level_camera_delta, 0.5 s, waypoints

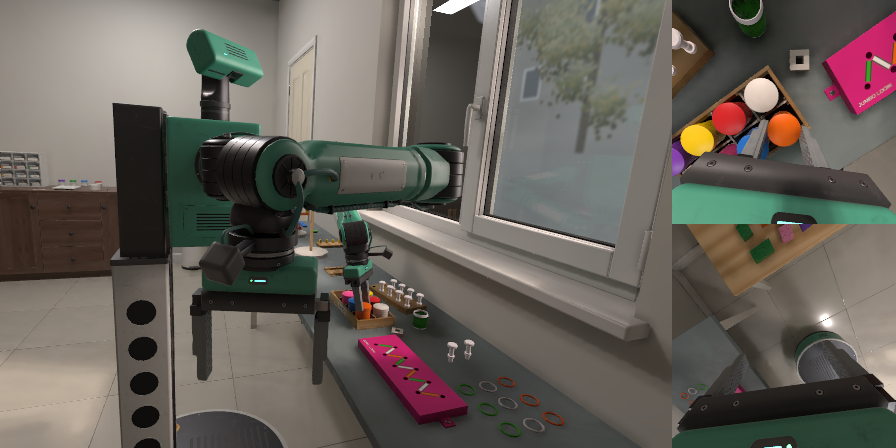R -67 232 366, 1 100 0, -100 1 -1, 110. L 104 430 1033, 18 98 -8, -42 0 -91, 46. Base. Camera 494, 1 19 98, 100 -6 0

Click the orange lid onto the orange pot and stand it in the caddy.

R500499501 L500509500500500500488 B500500500
